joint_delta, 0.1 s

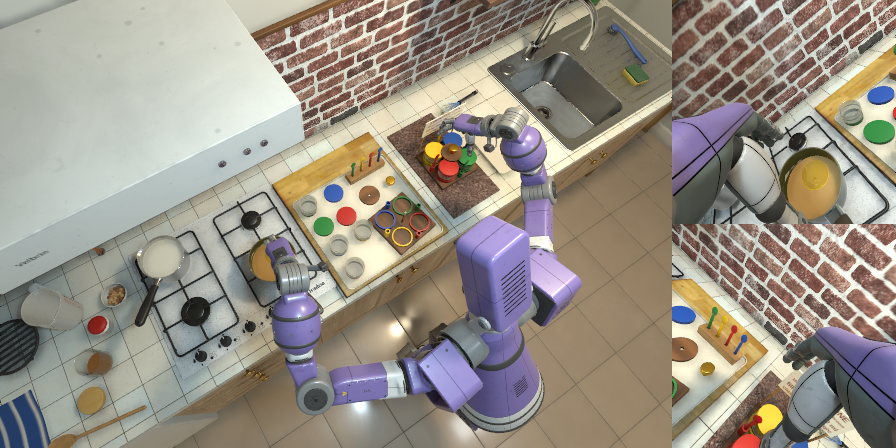R joints 99 54 -25 96 67 -102 14, 539 -331 304, 7 2 -100, 98 17 7, 96, tips 15 -12 123, 24 105 124, 6 106 126, -10 40 66. L joints 120 66 -59 96 82 -86 19, 538 331 303, 7 -1 -100, -98 17 -7, 96, tips 15 12 123, 21 -106 124, 3 -106 126, -12 -107 122. Torso joints 438. Base. Camera 160 444 1411, 31 -24 -92, -60 -80 1

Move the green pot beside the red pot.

R500500500500500500500500t500500500i500500500m500500500r500500500 Lt500500500i500500500m500500500r500500500 B502534492
